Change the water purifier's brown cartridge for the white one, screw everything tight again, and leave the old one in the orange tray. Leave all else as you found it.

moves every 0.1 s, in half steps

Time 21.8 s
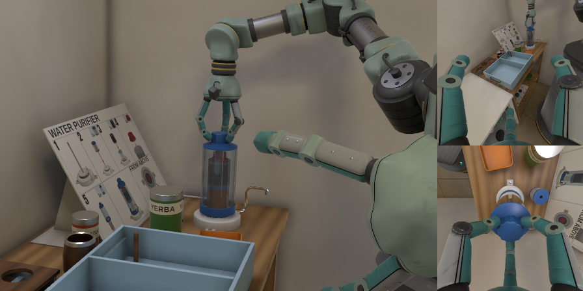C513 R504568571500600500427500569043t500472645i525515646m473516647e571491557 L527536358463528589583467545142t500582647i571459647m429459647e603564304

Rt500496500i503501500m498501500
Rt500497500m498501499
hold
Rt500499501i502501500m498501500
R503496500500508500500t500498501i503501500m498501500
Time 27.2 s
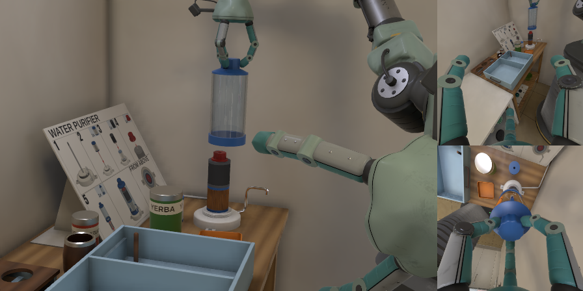C513 R509521566500600500554500584039t500473645i525514646m478513646e575468543 L527536358463528589583467545142t500582647i571459647m429459647e603564304

R593492421500612500500e605536530
R590534424500614500500e598582559
R573572438500616500500e574616574
R550606457500620500500e547626573
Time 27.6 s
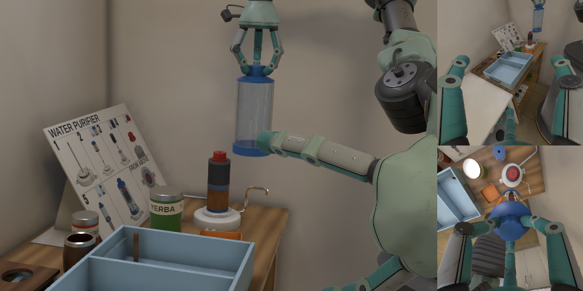C513 R523527554500600500594500535039t500473645i525514646m478513646e591477550 L527536358463528589583467545142t500582647i571459647m429459647e603564304

R530626473500624500500e525624562
R514638486499624498500
R508640491500624500500
R503642495500624500500
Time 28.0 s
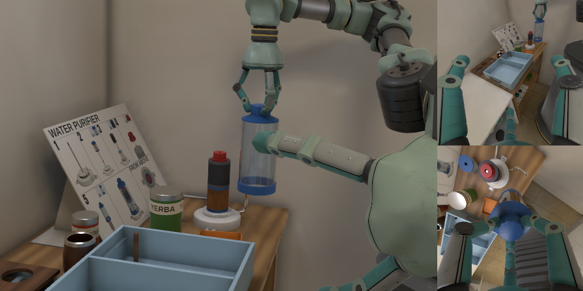C513 R526550552500600500594500467039t500473645i525514646m478514646e595497560 L527536359463528589583467545142t500582647i571459647m429459647e603564304

R505636496500616500500e496608529
R503626497500600500500e496602524
R503606497500574500500
R502580499500544500500
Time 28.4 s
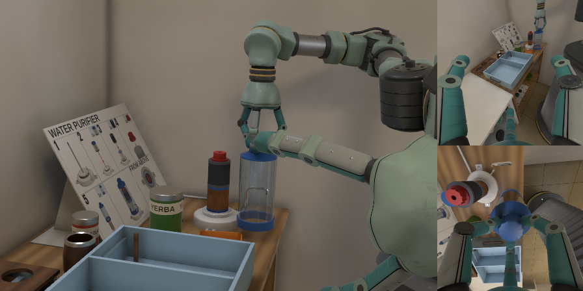C513 R526571552500600500564500423039t500473645i526514646m478514646e595514564 L527536359463528589583467545142t500582647i571459647m429459647e603564304

R503552497t500512495i482490492m517491492
R503526497t500501500i498499500m502499500
R504508499501498502500t500499500i501501500m499501500
Rt500498500i502501500m498501500
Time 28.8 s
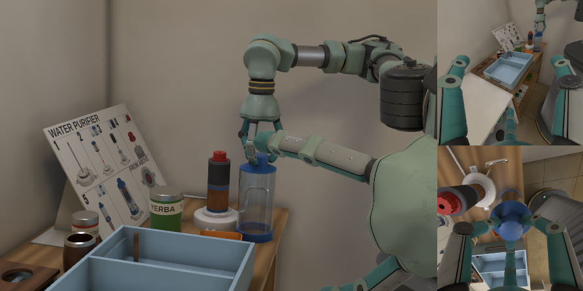C513 R526576552500600500561500420043t500471646i528515647m476515646e595518564 L527536358463528589583467545142t500582647i571459647m429459647e603564304

Rt500497500i502501500m497502500
R502498499500500500500t500493500i505503500m493504500
Rt500492500i506504500m491505500
R502496499i504503500m493503500
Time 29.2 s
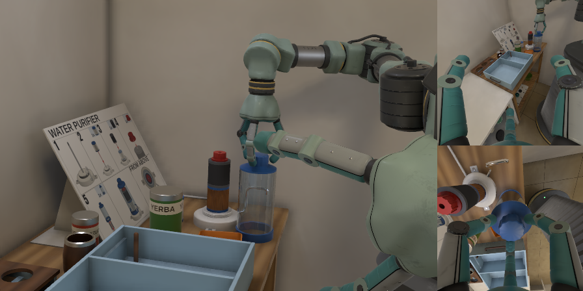C513 R526576552500600500561500421057t500464646i533518647m469519646e595518564 L527536358463528589583467545142t500582647i571459647m429459647e603564304

Rt500496501
R504492499
R504474499
R503452500500506500500t500503500i497498500m503499500
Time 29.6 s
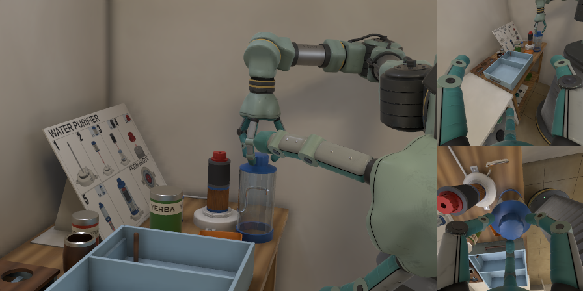C513 R526574552500600500561500421061t500461647i533519647m467519646e595517564 L527536358463528589583467545142t500582647i571459647m429459647e603564304

R497440505500538500500t500505500i496498500m504498500
R490440510500578500500t500505500i496498500e483490501
R480454519500612500500t500505500i496498500m504498500e473506504
R472466526500630500500t500502500i498499500m501499500e464518506
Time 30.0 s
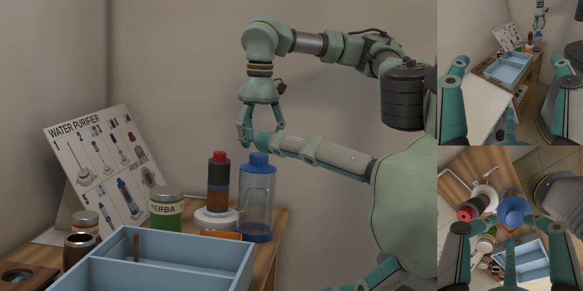C513 R523565554500600500523500403050t500468647i529517646m471517646e593515564 L527536358463528589583467545142t500582647i571459647m429459647e603564304

R465480534500634500500t500507498i491495498m509495498e458520506
R462488536500636500500t500502500i498499500m501499500e455522506
R462494536500636500500t500507498i493496498m507496498e453528505
R462496536500636500500t500498501i503501501m498501501e454528504
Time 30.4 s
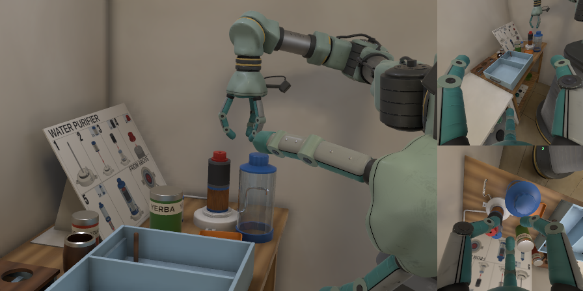C513 R517564560500600499449500414039t500473645i523514645m476514645e587518565 L527536358463528589583467545142t500582647i571459647m429459647e603564304

R462498536501636502500e453528502
R462502536501636502500e454530501
R461504535502636499500e453522500
R461508535500636500500e450520499
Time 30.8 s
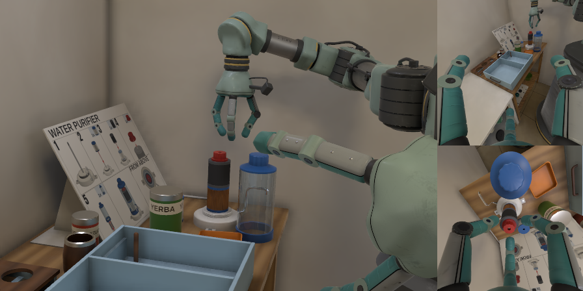C513 R510564565500600500404500473045t500470647i527515647m474515646e579523566 L527536358463528589583467545142t500582647i571459647m429459647e603564304

R464516535500636500500
R469524531501634502500
R476536525503620500500
R484546516502602499500
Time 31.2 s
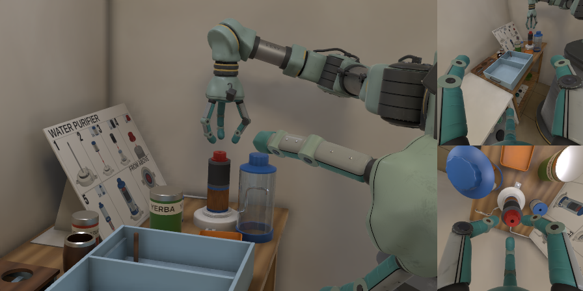C513 R505569571500600500410500544045t500469647i527515647m474515646e573527565 L527536358463528589583467545142t500582647i571459647m429459647e603564304

R494554508500568500500
R498556501t500504500i497499500m502499500
R503540500t500512500i490494500m510494500
Rt500512500i490494500
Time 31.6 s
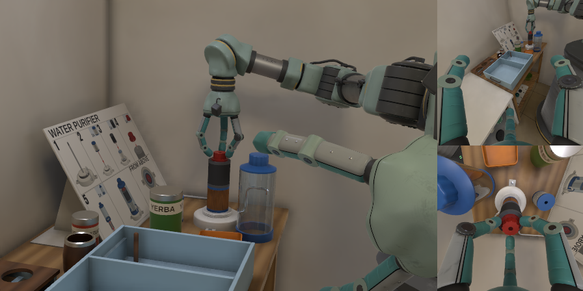C513 R504578571500600500422500563033t500477647i522512647m478513647e572534565 L527536358463528589583467545142t500582647i571459647m429459647e603564304

R504504499501498502500t500512500i489494500m510494500
R504498499500496500500t500505500i495497500m501500500
Rt500504498i494497497m506497497
R503500500500496500500t500513493i483490489m518490490
